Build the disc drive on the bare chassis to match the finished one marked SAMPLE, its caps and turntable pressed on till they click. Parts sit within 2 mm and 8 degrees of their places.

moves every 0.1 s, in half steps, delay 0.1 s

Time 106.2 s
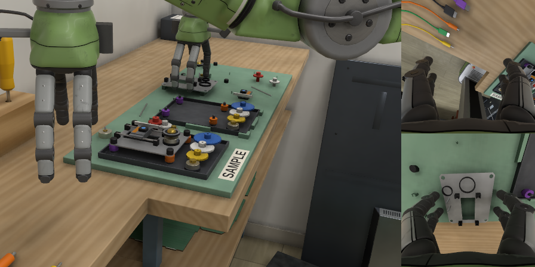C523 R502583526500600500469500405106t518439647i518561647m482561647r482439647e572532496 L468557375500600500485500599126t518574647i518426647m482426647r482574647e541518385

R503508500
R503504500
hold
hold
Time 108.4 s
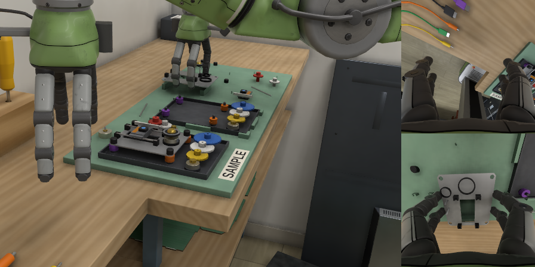C523 R502580524500600500469500405092t518444647i518553647m482553647r482445647e573531495 L468557375500600500485500599126t518574647i518426647m482426647r482574647e541518385

R509478428
R512486410
R513494400
R512498397
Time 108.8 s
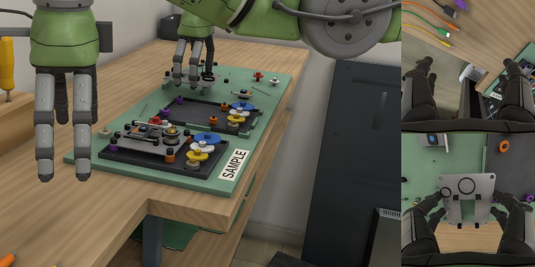C523 R504577506500600500469500405092t518444647i518553647m482553647r482445647e577533488 L468557375500600500485500599126t518574647i518426647m482426647r482574647e541518385

R511500402
R511504412
R510508426
R507518449
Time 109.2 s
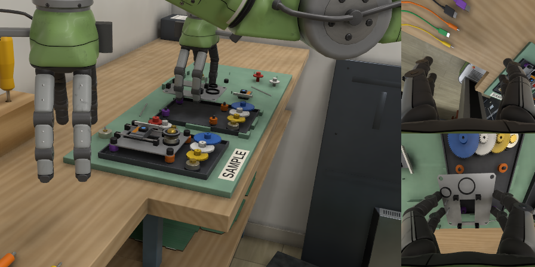C523 R506578486500600501469501405092t518444647i518553647m482553647r482445647e580535482 L468557375500600500485500599126t518574647i518426647m482426647r482574647e541518385

R504524472
R503514490
hold
hold
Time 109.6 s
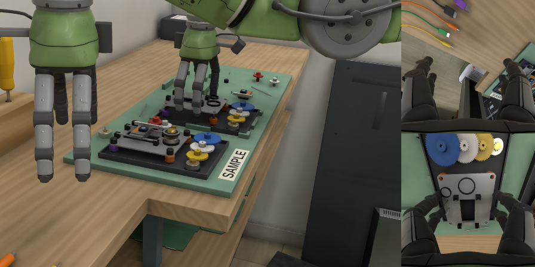C523 R506581482500600500469500405092t518444647i518553647m482553647r482445647e581537481 L468557375500600500485500599126t518574647i518426647m482426647r482574647e541518385

R502500501
R500502500
R500504500500498500500
R502504501
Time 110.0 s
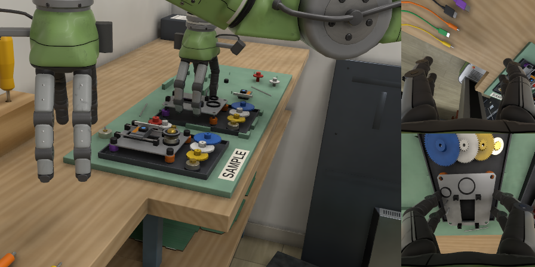C523 R506582482500600500469500405092t518444647i518553647m482553647r482445647e580537481 L468557375500600500485500599126t518574647i518426647m482426647r482574647e541518385

R502504501500500500500
R503504500
R503506500
R504508501
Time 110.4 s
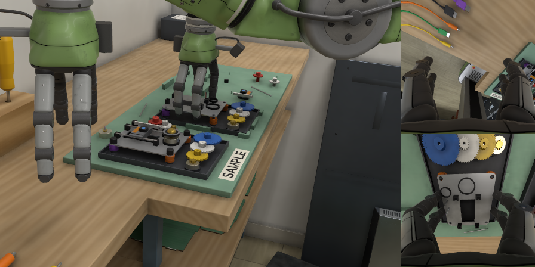C523 R506583482501600500470500405092t518444647i518553647m482553647r482445647e581537481 L468557375500600500485500599126t518574647i518426647m482426647r482574647e541518385

hold
R502500501
hold
hold
hold
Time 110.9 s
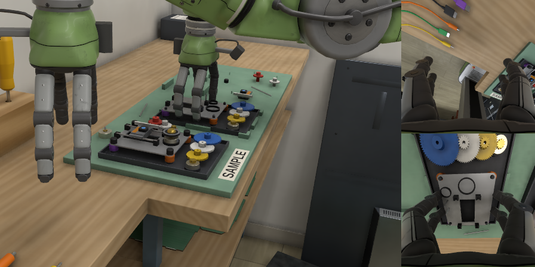C523 R506584482500600500469500405094t518444647i518553646m482553646r482444647e581538481 L468557375500600500485500599126t518574647i518426647m482426647r482574647e541518385

R503500500t500503500i500495500m500495500r500507500
Rt500501500i500498500m500498500r500502500
Rt500499500i500501500m500501500r500499500
Rt500499500i500501500m500501500r500499500
Rt500498500i500502500m500502500r500498500
Rt500497500i500503500m500503500r500498500
Rr500497500
Rt500499500i500504500m500504500r500499500
hold
Rt500501500i500502500m500502500
R502496501
R503478502
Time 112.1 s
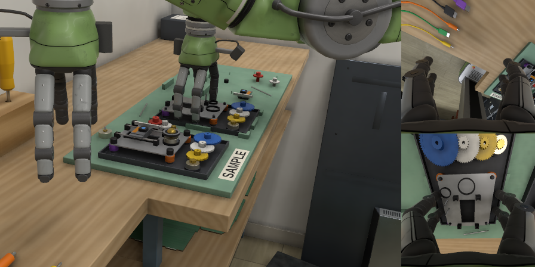C523 R506584482500600500470500405101t518441647i518558647m482559646r482441647e581538481 L468557375500600500485500599126t518574647i518426647m482426647r482574647e541518385

R503456505
R507442513
R510438526
R515460540
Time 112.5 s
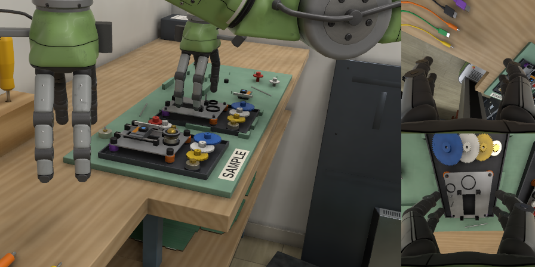C523 R506574484500600500470500405101t518441647i518558647m482559646r482441647e580532482 L468557375500600500485500599126t518574647i518426647m482426647r482574647e541518385

R516484548
R511496534
hold
hold
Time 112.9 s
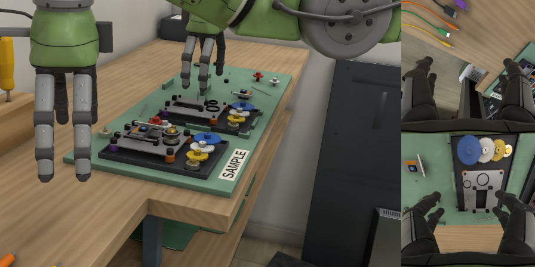C523 R509571492500600500470500405101t518441647i518558647m482559646r482441647e582531484 L468557375500600500485500599126t518574647i518426647m482426647r482574647e541518385

hold
hold
hold
Rt500499500i500501500m500501500r500499500
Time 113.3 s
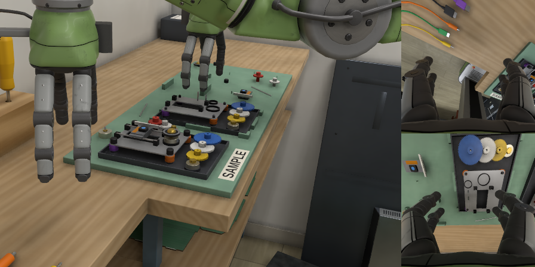C523 R509571492500600500470500405101t518441647i518558647m482559647r482441647e582531483 L468557375500600500485500599126t518574647i518426647m482426647r482574647e541518385

Rt500495501i500505501m500505501r500496501
Rt500490501i500510501m500510501r500490501
Rt500490500i500513500m500513500r500487500
Rt500490499i500510499m500510499r500489499
hold
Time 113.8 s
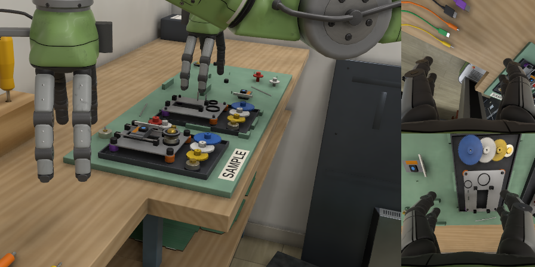C523 R509571492500600500470500405126t518430647i518572647m482572647r482428647e582531483 L468557375500600500485500599126t518574647i518426647m482426647r482574647e541518385

Rm500502500r500498500
Ri500501500
hold
R504500508t500508500i500494500m500493500r500506500
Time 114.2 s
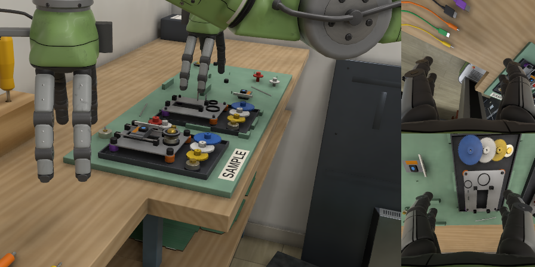C523 R509571492500600500470500405126t518426646i518574646m482574647r482426647e582531483 L468557375500600500485500599126t518574647i518426647m482426647r482574647e541518385

R507498523500500503500t500513500i500488500m500488500r500512500
R510500539501502506500i500488500m500489500
R515504552502502507500t500509500i500489500m500489500r500510500
R516506564504502508500t500506500i500489500m500489500r500511500e520508511
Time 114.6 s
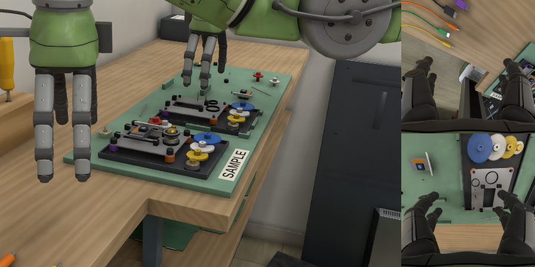C523 R510571499497600501469500405105t518439647i518561647m482561647r482438647e584533485 L468557375500600500485500599126t518574647i518426647m482426647r482574647e541518385

R517508569504504508500t500505500i500489500m500489500r500511500e518508512
R517508572503504510500t500504500i500489500m500489500r500510500e518510512
R517508575504502511500t500506500i500489498m500489499r500511500
R517508575505502509500t500507500i500488493m500489494r500511496
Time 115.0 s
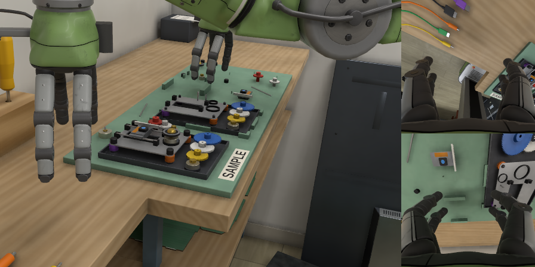C523 R513573515490599503467499406085t518446647i518547646m482548647r482451647e588535488 L468557375500600500485500599126t518574647i518426647m482426647r482574647e541518385

R519508573504504508500t500508500i500488488m500488489r500511492
R519508573504504508500t500509498i500488486m500488485r500512486
R519510573505504509500t500509495i500489490m500489489r500511487
R515514571505502509500t500509491i500489495m500489494r500510491
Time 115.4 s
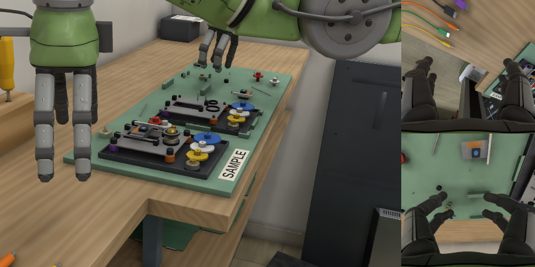C523 R517575531484599506464500407058t518457645i518531632m482532633r482467634e591537491 L468557375500600500485500599126t518574647i518426647m482426647r482574647e541518385

R516518566505502509500t500509488i500490498m500490498r500510496
R515524555504504508500t500511489i500489500m500489500r500510499
R512530543504502508500t500510493i500495500m500495500r500510500
R509532527503502505500t500508496i500495500m500495500r500505500
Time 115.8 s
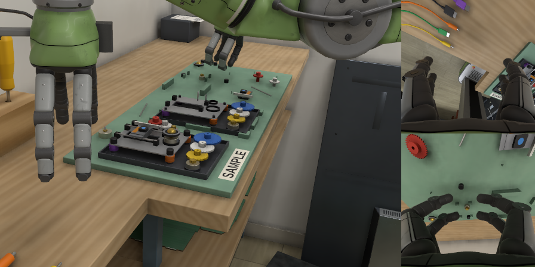C523 R520581544478597508463500407034t518470632i518520631m482521631r482478631e592540493 L468557375500600500485500599126t518574647i518426647m482426647r482574647e541518385

R504532514502502504500t500508499r500504500
R502524504t500506500
Rt500505500
R503500500502500501500t500505500m500499500
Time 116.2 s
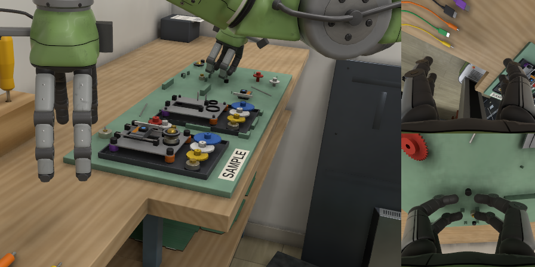C523 R520586546476597509462500407023t518478631i518518631m482518631r482482631e593542492 L468557375500600500485500599126t518574647i518426647m482426647r482574647e541518385

Rt500501499i500498499m500498499r500502499
Rt500502499i500495498m500495498r500505498
R501502498i500499499m500499499r500501499
R501508498t500502501i500502501m500501501r500499501
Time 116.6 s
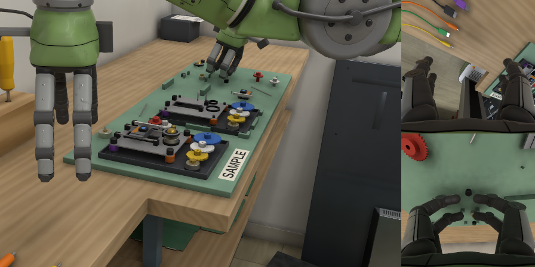C523 R520586546476597510462500407018t518481630i518515629m482515629r482485629e593542492 L468557375500600500485500599126t518574647i518426647m482426647r482574647e541518385

R501512498
R501512498t500501500i500502501m500502501
R501510498
R503506500
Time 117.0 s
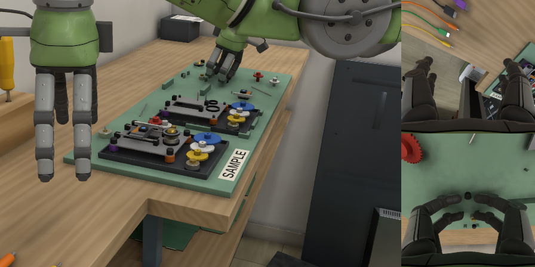C523 R520589546476597509462500407019t518483630i518517631m482517631r482483631e594543492 L468557375500600500485500599126t518574647i518426647m482426647r482574647e541518385

R503502500
hold
Rt500503500i500497500m500497500r500503500
Rt500505500i500495500m500495500r500505500
Rm500495500r500505500
Rt500504501i500495501m500495500r500505500
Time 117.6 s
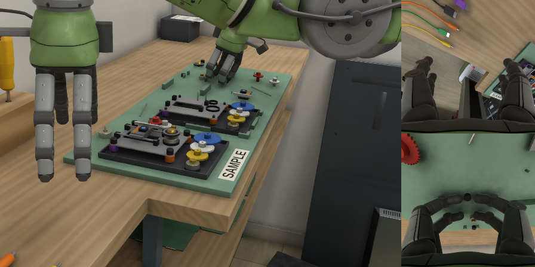C523 R520589545476597509462500407013t518486630i518515630m482515631r482486631e594543492 L468557375500600500485500599126t518574647i518426647m482426647r482574647e541518385

Ri500495501m500495500r500505500
Rt500498500i500501500m500495500r500505500
Ri500501500m500495500r500505500
Rm500495500r500505500
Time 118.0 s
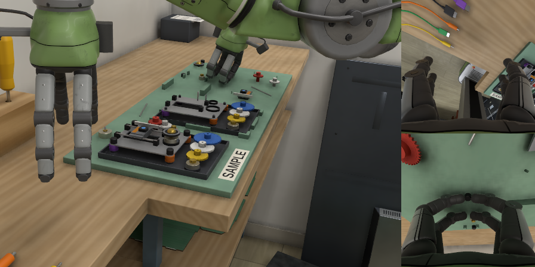C523 R520589545476597510462500407010t518487631i518513631m482509631r482491631e594543492 L468557375500600500485500599126t518574647i518426647m482426647r482574647e541518385

Rt500502500i500497499m500498499r500502499
Rt500503500i500495499m500498498r500502498
R503498500t500504499
R501482498500502500500m500498498r500502498
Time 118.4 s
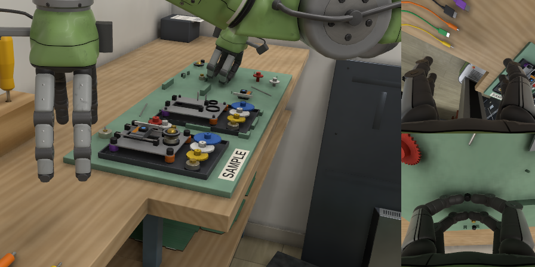C523 R520589546476597510462500407009t518487630i518512630m482507630r482493630e594543492 L468557375500600500485500599126t518574647i518426647m482426647r482574647e541518385

R501462493502504501500
R497448472502508501500i500496498
R497444446500510500500
R492454423498512499500
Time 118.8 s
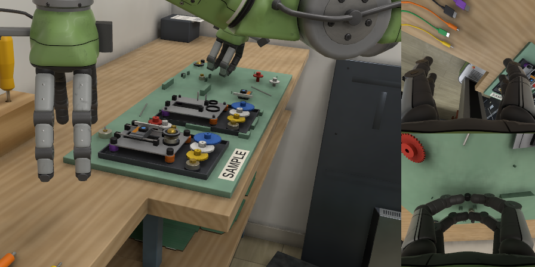C523 R520581541476596512458501409008t518488630i518512631m482507630r482494630e595541490 L468557375500600500485500599126t518574647i518426647m482426647r482574647e541518385

R490474406498514499500
R489488397499514502500
R489496394499514502500
R491500396498514499500
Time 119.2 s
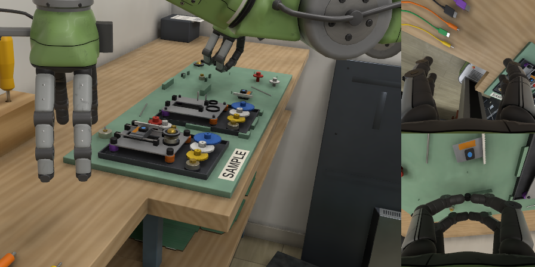C523 R517576521477596514449500414008t518488631i518512631m482507630r482494630e599542484 L468557375500600500485500599126t518574647i518426647m482426647r482574647e541518385

R491500396498514499500
R491500396497514500500
R489500397497514500500
R489500397499514502500e487496487
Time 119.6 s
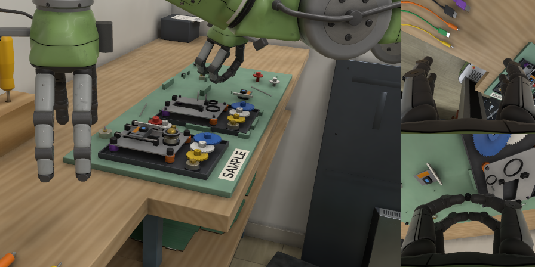C523 R514576498479596516440501420008t518488631i518511631m482507630r482494630e599542481 L468557375500600500485500599126t518574647i518426647m482426647r482574647e541518385

R490502400499514502500e481494485
R492508410497512500500e480498487
R494516424497510500500e482502488
R496526451497506500500
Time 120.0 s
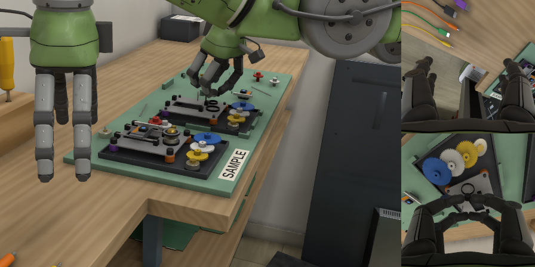C523 R512577477481596519432501427008t518488631i518511631m482507630r482494630e595542478 L468557375500600500485500599126t518574647i518426647m482426647r482574647e541518385

R500530477497504500500
R501518493
R503506500
hold
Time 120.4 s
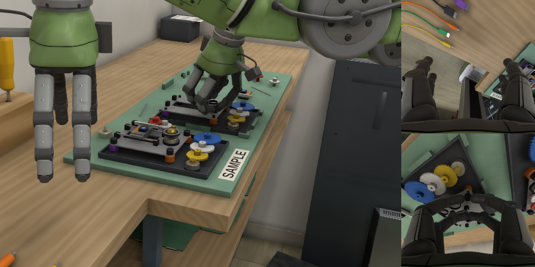C523 R511582472482597518430500429008t518488631i518511631m482507630r482494630e595543478 L468557375500600500485500599126t518574647i518426647m482426647r482574647e541518385

hold
R502502501
hold
R502502501
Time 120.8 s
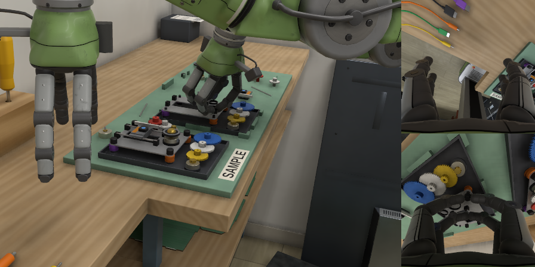C523 R511582472481597518430500429008t518488631i518511631m482507630r482494630e595543478 L468557375500600500485500599126t518574647i518426647m482426647r482574647e541518385

R502504501
R503506500
R503506500
hold
